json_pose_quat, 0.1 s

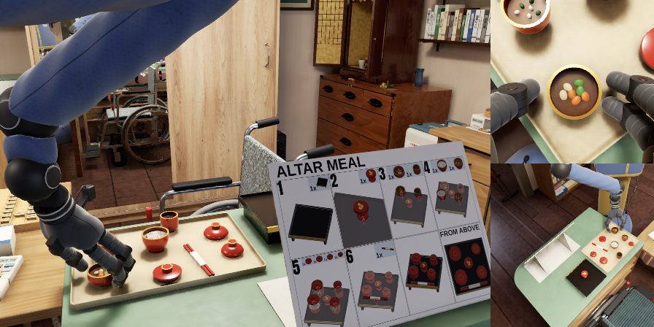R 612 -39 36, 45 8 -89, 17 -99 0, 69, tips 0 -46 176, 15 45 178, -15 45 178. Base. Camera 117 -639 502, 83 46 -33, 48 -87 0
{"arm": {"position": [0.612, -0.039, 0.036], "rotation": [0.021, -0.969, -0.080, -0.232], "gripper": 0.069, "thumb": [0.000, -0.046, 0.176], "index": [0.015, 0.045, 0.178], "middle": [-0.015, 0.045, 0.178]}, "base": [0.000, 0.000, 0.000]}

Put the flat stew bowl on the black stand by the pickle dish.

{"arm": {"gripper": 0.064, "thumb": [0.000, -0.041, 0.176], "index": [0.015, 0.040, 0.178], "middle": [-0.015, 0.040, 0.178]}}
